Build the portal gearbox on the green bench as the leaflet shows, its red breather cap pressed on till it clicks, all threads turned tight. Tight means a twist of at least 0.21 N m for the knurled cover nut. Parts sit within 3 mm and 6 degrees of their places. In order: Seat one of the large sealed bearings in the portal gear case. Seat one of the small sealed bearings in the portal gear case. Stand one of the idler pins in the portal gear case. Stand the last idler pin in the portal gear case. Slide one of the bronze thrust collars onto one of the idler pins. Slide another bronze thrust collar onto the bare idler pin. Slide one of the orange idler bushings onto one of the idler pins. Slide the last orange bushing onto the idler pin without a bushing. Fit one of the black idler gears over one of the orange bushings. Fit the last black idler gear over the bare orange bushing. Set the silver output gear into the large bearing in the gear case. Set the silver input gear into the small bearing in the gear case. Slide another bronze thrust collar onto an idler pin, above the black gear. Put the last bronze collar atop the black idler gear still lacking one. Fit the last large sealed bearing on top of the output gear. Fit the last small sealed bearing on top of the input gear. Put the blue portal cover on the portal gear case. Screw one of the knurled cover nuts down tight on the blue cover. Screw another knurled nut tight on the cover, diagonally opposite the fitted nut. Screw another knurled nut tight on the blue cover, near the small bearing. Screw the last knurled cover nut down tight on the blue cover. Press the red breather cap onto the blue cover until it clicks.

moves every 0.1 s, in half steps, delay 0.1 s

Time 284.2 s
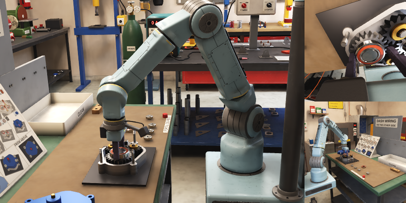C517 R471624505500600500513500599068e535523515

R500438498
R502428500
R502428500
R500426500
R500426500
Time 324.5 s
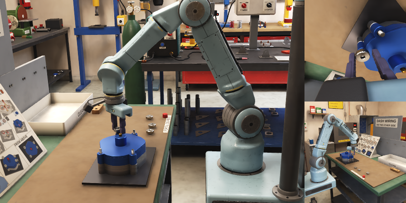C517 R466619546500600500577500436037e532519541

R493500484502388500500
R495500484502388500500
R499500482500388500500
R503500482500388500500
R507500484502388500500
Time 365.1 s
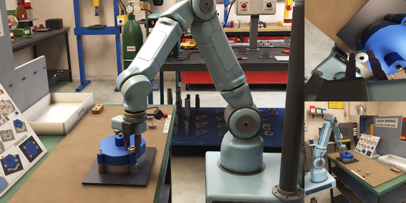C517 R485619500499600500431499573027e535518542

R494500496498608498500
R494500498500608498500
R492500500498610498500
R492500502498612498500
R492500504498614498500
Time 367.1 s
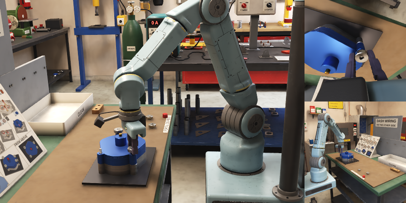C517 R482619506500600500531500405027e542516529

R504500502500526498500
R504500502500526500500
R504500502500526500500
R504500502500518500500
hold
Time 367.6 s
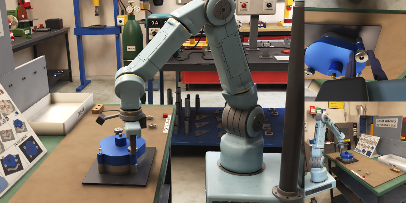C517 R483619506500600500507500400027e546517520

hold
R500500500500500500500
hold
hold
hold
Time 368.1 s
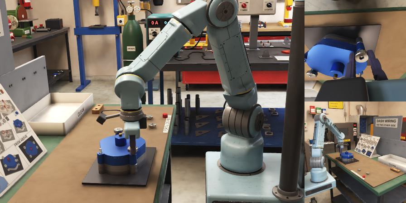C517 R483619506500600500506500400027e546517520

hold
R500500500500500500510
hold
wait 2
R500500502
R500500504500498500500
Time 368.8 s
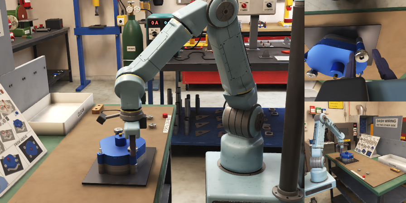C517 R483619506500600500506500400037e546517520

R496500504500474500500
R490500500500432500500
R486500497500404500500
R486500493500396500500
R487500489500394500500
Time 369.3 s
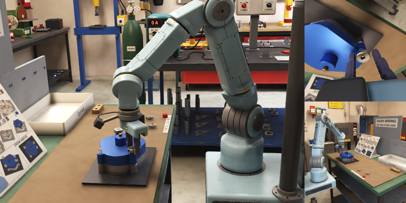C517 R481619506500600500564500424037e543517522

R489500486502390500500
R493500484502388500500
R497500484500388500500
R499500484500388500500
R503500484500386500500
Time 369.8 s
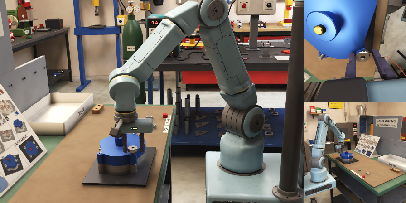C517 R479619501500600500598500519037e540518526

R507500484502388500500
R511500487502388500500
R514500489500388500500
R516500491500390500500
R516500495500390500500
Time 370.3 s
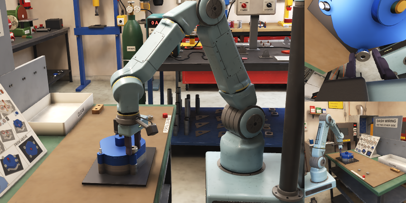C517 R482619498500600500530500595037e539518530

R516500499500390500500
R516500503500392502500
R516500505500392502500
R514500507502396500500
R513500511502396500500
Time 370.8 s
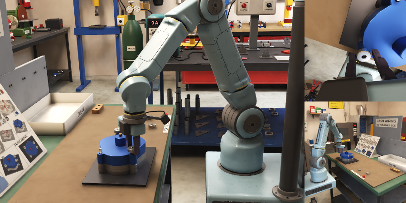C517 R487619499500600500434500575037e539517535

R509500514500398500500
R507500514500400500500
R503500516500398500500
R501500516500398502500
R497500516500398502500
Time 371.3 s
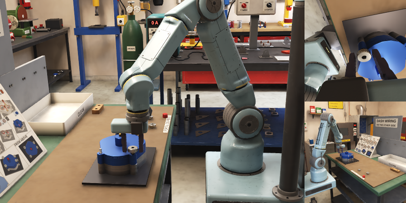C517 R488619503500600500401500488037e539516540

R495500514502398500500
R493500512502400500500
R488500511500398500500
R488500511500398500500
R486500507500396500500
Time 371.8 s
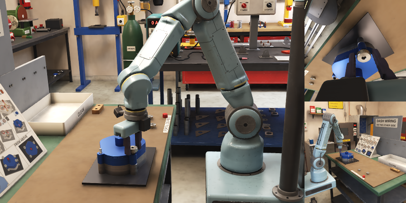C517 R486619506500600500455500411037e536517546

R484500501500396500500
R488500499502426500500
R496500496500470500463
R500500494500494500500
hold
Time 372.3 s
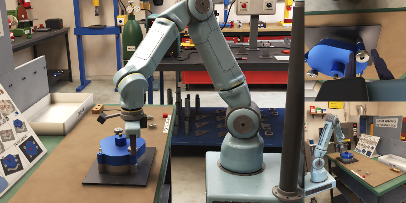C517 R484619506500600500507500400028e532519549

hold
R500502500500502500500
R502502500500534500500
R508502498500576500500
R510502498498600500500
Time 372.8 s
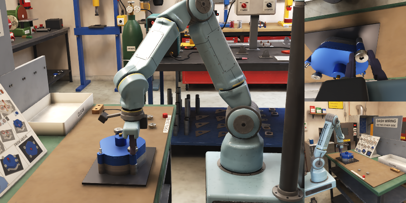C517 R485619505500600500479500402027e534518547

R510502496498604500500
R508502494500602500500
R508502494500602500500
R506502492498602500500
R504500492498604500500
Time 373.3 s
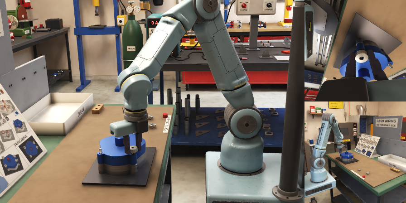C517 R487619503500600500407500463027e538516541

R504500492500604500500
R502500492500604500500
R500500492500602498500
R498500492498604498500
R498500494498606500500
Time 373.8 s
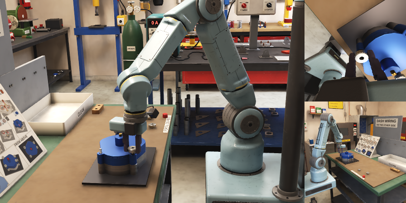C517 R486619500499600500417500556027e539516536

R496500496500604498500
R496500496500606498500
R494500498500608498500
R494500500498610498500
R494502502498608498500
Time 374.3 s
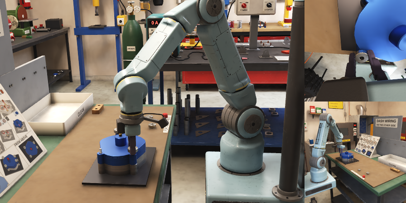C517 R483619499499600500503500600027e539517531

R496502504498608498500
R496502504498612498500
R496502506498612498500
R498502508496614498500
R500502508496614498500
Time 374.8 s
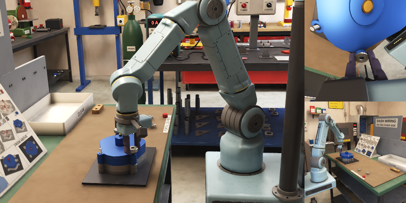C517 R480619501499600501588500547027e540518527

R502502508498612498500
R504502508498614498500
R506502508498612500500
R508502508498612500500
R508502506498610500500
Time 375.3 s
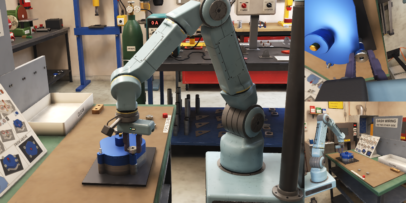C517 R481619505500600501584500446027e542518523

R510502504498608500500
R510502502498608500500
R510502500498604500500
R506502498498570500500
R502502498498526500500
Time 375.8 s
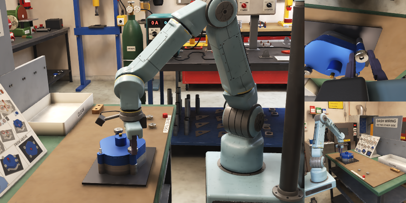C517 R483619506501600501509501400027e546517519

hold
hold
R500500500500500500500
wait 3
R500500500500500500510
hold
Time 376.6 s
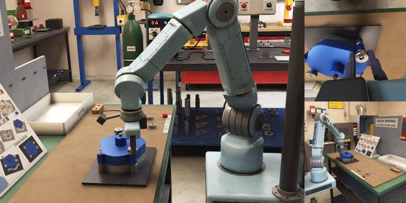C517 R484619506501600501506501400031e546517519

hold
hold
hold
R500500504
R498502506498488500500
R492502502498448502500
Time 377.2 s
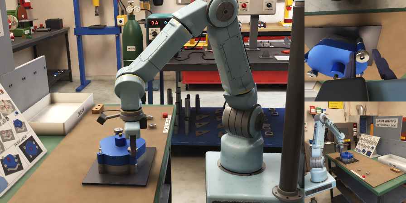C517 R483619506501600500510500400037e546517520

R486500499500412502500
R484498493502396500500
R486500491502394500500
R489500486500392500500
R493500486500390500500
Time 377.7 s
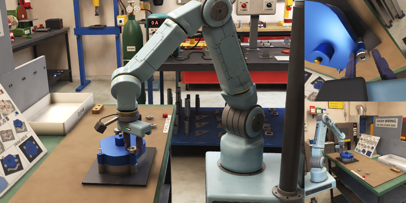C517 R480619504500600500586500449037e542518523

R495500484500388500500
R497500482500386500500
R501500484502388500500
R507500484502388500500
R509500486500390500500
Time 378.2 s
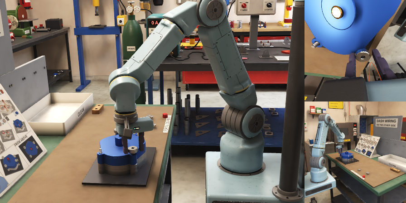C517 R480619500500600500586500551037e539518527

R511500487500388500500
R514500491500390500500
R518500493500388502500
R518500497502388502500
R516500501502392500500
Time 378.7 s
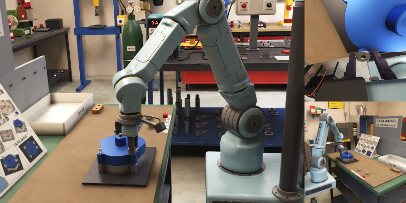C517 R484619498500600500496500600037e539517531

R514502505500394500500
R514500507500396500500
R514500509502396500500
R511500512502398500500
R507500514500398500500
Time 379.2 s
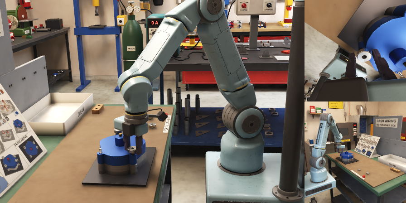C517 R487619500500600500415500552037e539516536

R505500516500396500500
R503500516500398500500
R499500516500396500500
R495500516500398502500
R493500514500400500500
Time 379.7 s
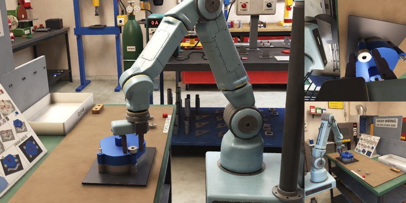C517 R488619504500600500409500457037e538516542

R491500512500398500500
R488500511500398500500
R486500507500396500500
R484500503502396500500
R486500499502412500500
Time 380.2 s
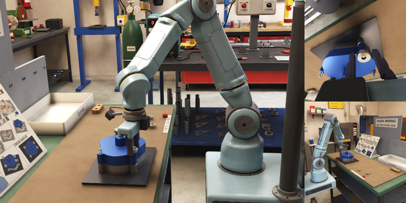C517 R484619506500600500486500401037e534518548

R494500496500454500500
R498500496498488500463
R500500496500498500500
hold
hold
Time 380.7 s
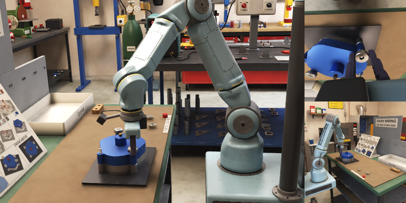C517 R483619506500600500507500400027e532519549

hold
hold
R502500500500518500500
R508500500500560500500
R510500498498592500500
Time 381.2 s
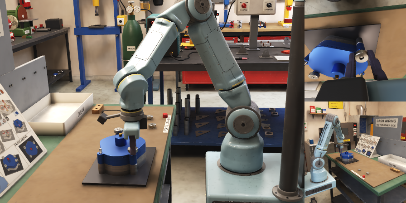C517 R484619506500600500487500401027e533518548

R512500495498604500500
R510500494498604500500
R510500494498604500500
R508500492498602500500
R506500492500602500500
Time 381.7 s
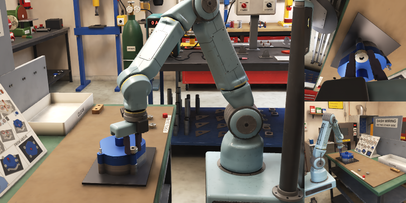C517 R487619503500600500410500455027e537517542

R504500490500604500500
R502500492500602500500
R500500492500602500500
R500500492498604500500
R498500492498604500500
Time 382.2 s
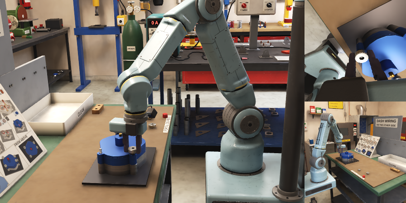C517 R486619500499600500413500549027e539516536

R496500494500604498500
R494500496500606498500
R494500496498606498500
R494500498498608498500
R494500500498606498500
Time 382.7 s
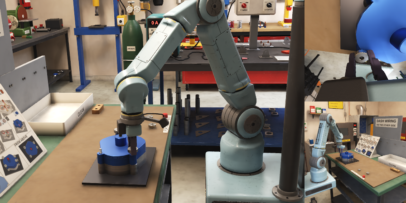C517 R483619499499600500494500600027e539517531

R494500502498608498500
R494500506498612498500
R494500506498614498500
R496500508498612498500
R498500510496614498500
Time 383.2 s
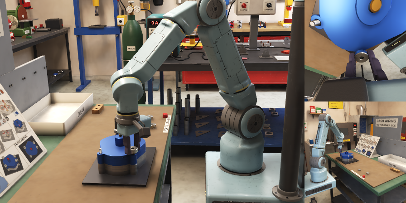C517 R480619501499600501583500556027e539518527

R500502510496614498500
R502502510498614498500
R506502510498614498500
R508502510498612500500
R510502508498610498500
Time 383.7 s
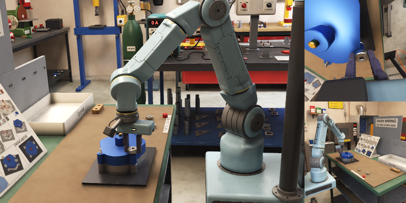C517 R480619504500600500589500454027e542518523

R510502508498610498500
R512502505498608498500
R512502503498606500500
R512502501500588500500
R506502500500544500500
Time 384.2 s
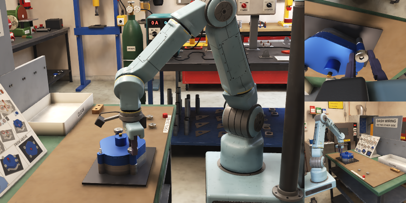C517 R483619506500600500511500401027e546517519

R502500500500510500500
hold
hold
R500500500500500500510
hold
hold
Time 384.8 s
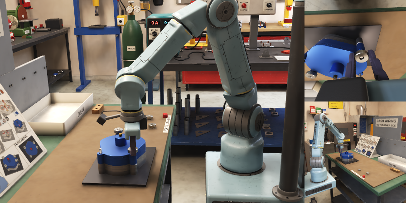C517 R483619506500600500506500400037e546517519

hold
Re502502492
R500500504
R496502504500478500500
R490500502500436500500
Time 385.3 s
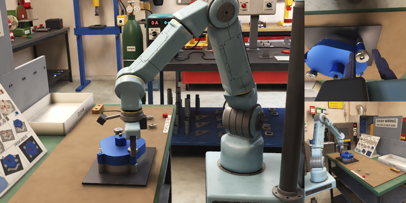C517 R483620506500600500513500401037e546518519

R486500497500404500500
R486500493500392500500
R488500491502390500500
R489500486502386500500
R493500484500388500500
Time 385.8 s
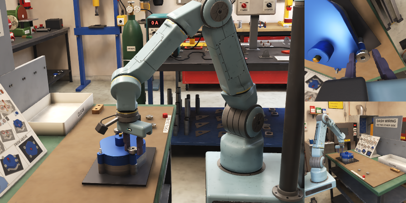C517 R480620504500600500590500457037e542518523

R495500484500390500500
R499500484500388500500
R503500482502386500500
R507500484502388500500
R511500487500390500500
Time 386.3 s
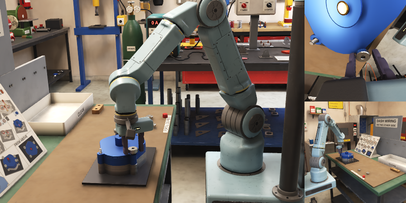C517 R480620500500600500581500559037e539518526

R514500491500390500500
R516500491500386500500
R516500493500386502500
R516500499502390502500
R518500503502394500500
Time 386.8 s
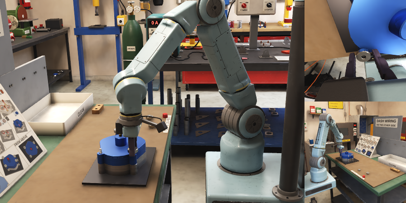C517 R484620498500600500489500599037e539517531

R516500505502392500500
R512500509500396500500
R513500511500396500500
R509500514500398500500
R507500514500398500500
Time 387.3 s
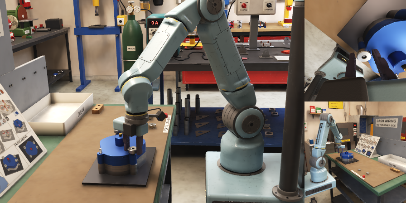C517 R488620500500600500411500545037e539516536

R503500516500396500500
R501500516500396502500
R499500514500398502500
R495500514502400500500
R491500514502398500500
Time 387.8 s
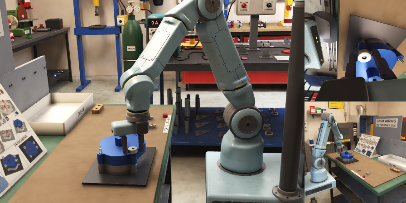C517 R488620504500600500413500451037e538516542

R489500513500398500500
R488500511500398500500
R486500505500396500500
R484500501500396500500
R488500499500426500500
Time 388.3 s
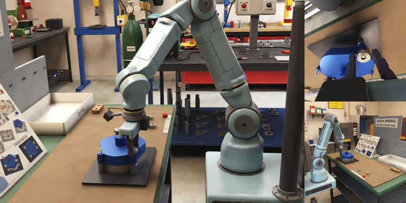C517 R484619506500600500493500400037e533518548

R496500496500470500463
R500500496500494500500
hold
R500500500
R500500500500502500500
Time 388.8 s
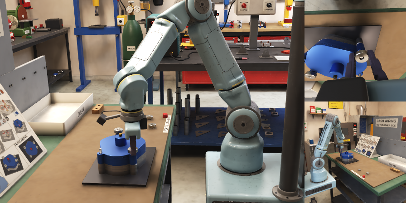C517 R483619506500600500507500400027e532519549

R504500500500534500500
R508500500500576500500
R512500497500598500500
R512500495500604500500
R510500494500604500500
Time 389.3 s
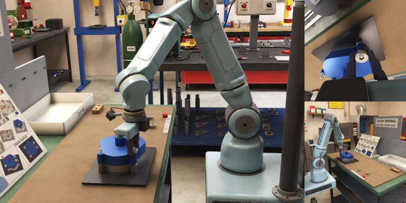C517 R486620505500600500443500418027e536517544

R508500494498602500500
R506500492498600500500
R506500492498600500500
R504500492500602500500
R502500492500600500500
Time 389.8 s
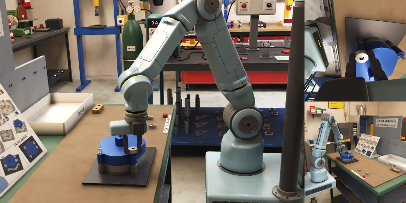C517 R487620502500600500400500500027e538516539

R500500492500602498500
R498500492500604498500
R498500492500604498500
R496500494498608498500
R494500496498608498500
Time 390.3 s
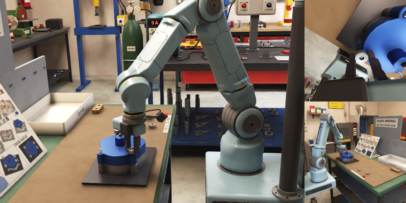C517 R485620499499600500444500583027e539517534

R494502498500608498500
R494502500500610498500
R494502502498612498500
R494502504498610498500
R494502506498614498500
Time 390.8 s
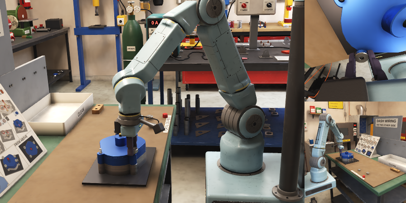C517 R481620499499600500544500590027e539518529

R496502506498610498500
R498502508498612498500
R500502510498614498500
R502502510498612498500
R504502510498612500500
